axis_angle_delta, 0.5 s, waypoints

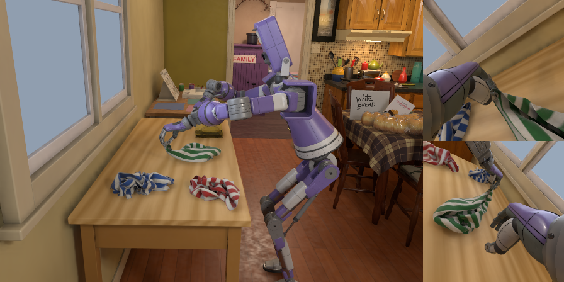R 506 -144 956, 4 3 -100, 69 72 5, 41, tips 15 19 124, 21 75 126, 4 75 125, -12 76 122. L 675 139 910, 34 0 -94, -93 -11 -34, 0, tips 15 -43 123, 21 -56 125, 4 -54 124, -12 -51 122. Base. Camera 471 1793 1450, -1 -95 -30, -100 1 2

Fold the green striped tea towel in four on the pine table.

right position: 0.1 0.8 -0.3; rotation: -0.01 -0.02 1.00 4.1; thumb: 0.0 -0.1 0.0; index: 0.0 0.0 0.0; middle: 0.0 0.0 0.0; ring: 0.0 0.0 0.0
left position: 2.6 1.8 -2.8; rotation: 0.38 0.31 -0.87 0.8; thumb: 0.2 -1.1 -0.4; index: -0.1 1.0 -0.4; middle: 0.0 0.3 -0.1; ring: 0.0 -0.1 0.0
base: 0.0 0.0 0.0
